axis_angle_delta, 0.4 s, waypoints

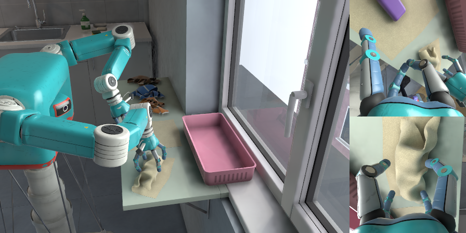R 452 -98 45, 13 -4 -99, -48 87 -10, 93, tips 0 -53 123, 53 0 123, 0 53 123, -53 0 123. L 370 70 103, 39 -12 -91, 91 17 37, 0, tips 0 5 122, 86 0 117, 0 -5 122, -86 0 116. Base. Camera 465 -1093 768, 7 88 -47, 100 -8 -1

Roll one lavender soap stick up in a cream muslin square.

right position: -0.2 0.0 -1.8; gripper: 9.3; thumb: 0.0 0.0 0.0; index: 0.0 0.0 0.0; middle: 0.0 0.0 0.0; ring: 0.0 0.0 0.0
left position: 0.0 0.0 0.0; thumb: 0.0 -0.3 -0.1; index: 0.4 0.0 -0.4; middle: 0.0 0.4 -0.1; ring: 0.0 0.0 0.0
base: 0.0 0.0 0.0
